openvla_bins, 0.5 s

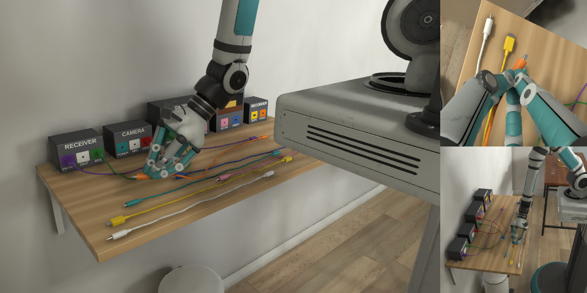R -141 47 698, -62 78 2, -19 -18 97, 1, tips 0 -6 147, 7 0 150, 3 8 151, -6 9 147, -10 -5 147. Base. Camera 1336, 1 -93 -38

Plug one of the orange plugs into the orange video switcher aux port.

139 124 138 128 129 128 73 128 128 128 128 128 128 128 128 128 128 128 128 128 128 128 128 128 128
